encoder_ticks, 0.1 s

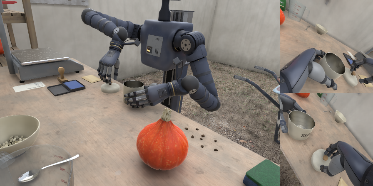R joints 107 13 -101 110 -113 68 -100, 469 79 51, 0 0 -100, 91 42 0, 39, tips 16 21 125, 21 75 125, 4 75 125, -12 70 122, -28 73 109. L joints -6 29 25 126 77 -63 44, 466 253 45, 24 -91 -34, -97 -26 0, 96, tips 16 12 123, 21 -104 125, 4 -105 126, -12 -104 122, -27 -99 105. Torso joints 594. Camera 924 786 365, -61 -68 -42, -76 65 4
3270,2200,896,3304,757,2819,915,39,16,21,125,21,75,125,4,75,125,-12,70,122,-28,73,109,1976,2376,2328,3479,2929,1333,2551,96,16,12,123,21,-104,125,4,-105,126,-12,-104,122,-27,-99,105,594

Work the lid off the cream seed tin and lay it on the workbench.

3302,2211,925,3304,806,2837,889,44,15,19,125,21,77,125,4,76,125,-12,75,122,-28,77,109,1965,2391,2367,3464,2974,1320,2528,96,15,12,123,21,-106,124,4,-106,125,-12,-106,122,-27,-103,103,594
